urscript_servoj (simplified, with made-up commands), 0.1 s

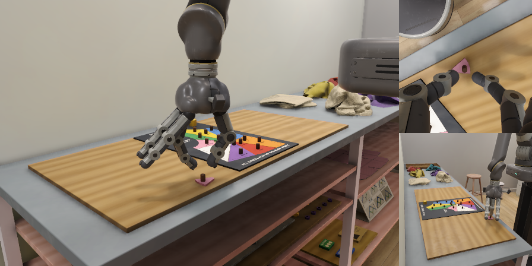R joints -32 35 4 127 -9 19 -33, 399 253 69, 1 4 -100, 37 93 4, 21, tips 0 -23 176, 30 125 157, 0 21 178, -30 125 157. Torso joints 809. Base. Camera -153 670 315, 77 -58 -26, -60 -80 -3
servoj([-0.5563, 0.6183, 0.0763, 2.2124, -0.1584, 0.3252, -0.5806])
rq_move(220)
set_thumb([0.000, -0.023, 0.176])
set_index([0.030, 0.125, 0.157])
set_middle([0.000, 0.021, 0.178])
set_ring([-0.030, 0.125, 0.157])
set_torso([0.809])
set_base([0.000, 0.000, 0.0000])

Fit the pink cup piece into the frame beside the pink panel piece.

servoj([-0.5557, 0.6346, 0.0759, 2.2084, -0.1548, 0.3108, -0.5762])
rq_move(219)
set_thumb([0.000, -0.024, 0.176])
set_ring([-0.030, 0.124, 0.158])
set_base([0.000, 0.000, 0.0003])
